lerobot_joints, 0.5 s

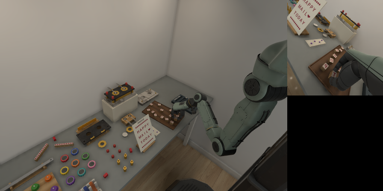R joints 29 -4 111 30 -86 -53, 484 -97 49, 0 0 -100, 89 46 0, 8, tips 19 37 148, 21 75 150, 8 53 85, -13 49 75. Torso joints 754. Base. Camera 3 678 931, 59 -52 -62, -62 -78 5
{"j1.pos": 29.4, "j2.pos": -3.6, "j3.pos": 111.4, "j4.pos": 30.4, "j5.pos": -86.0, "j6.pos": -53.0, "grip.pos": 7, "thumb_x.pos": 19.4, "thumb_y.pos": 36.9, "thumb_z.pos": 147.9, "index_x.pos": 21.2, "index_y.pos": 74.6, "index_z.pos": 149.6, "middle_x.pos": 7.9, "middle_y.pos": 52.6, "middle_z.pos": 84.8, "ring_x.pos": -13.3, "ring_y.pos": 48.7, "ring_z.pos": 75.0, "t1.pos": 754.5, "forward.pos": 0.0, "left.pos": 0.0, "turn_left.pos": 0.0}

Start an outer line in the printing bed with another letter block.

{"j1.pos": 39.6, "j2.pos": 4.6, "j3.pos": 113.5, "j4.pos": 33.8, "j5.pos": -95.2, "j6.pos": -51.0, "grip.pos": 0, "thumb_x.pos": 20.5, "thumb_y.pos": 49.0, "thumb_z.pos": 144.4, "index_x.pos": 22.6, "index_y.pos": 62.2, "index_z.pos": 146.3, "middle_x.pos": 8.0, "middle_y.pos": 52.7, "middle_z.pos": 77.9, "ring_x.pos": -13.3, "ring_y.pos": 49.8, "ring_z.pos": 69.6, "t1.pos": 754.4, "forward.pos": 0.0, "left.pos": 0.0, "turn_left.pos": 0.0}
